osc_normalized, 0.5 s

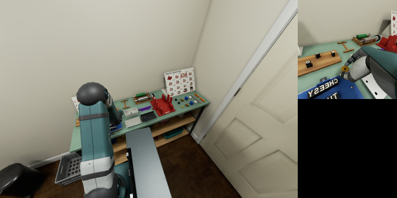R 53 -544 74, 42 -38 -82, -66 -75 0, 11, tips 16 29 124, 15 65 125, 7 44 64. Base. Head -105 41. Camera -82 92 797, -20 -73 -66, -97 26 0

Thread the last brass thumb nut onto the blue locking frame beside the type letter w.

[-0.066, 0.148, -0.094, 0.002, 0.000, -0.033, 1.00, 0.000, 0.000, 0.000, 0.001, 0.007, 0.003, 0.000, 0.000, 0.007, 0.000, 0.000, 0.000, 0.000, 0.000]
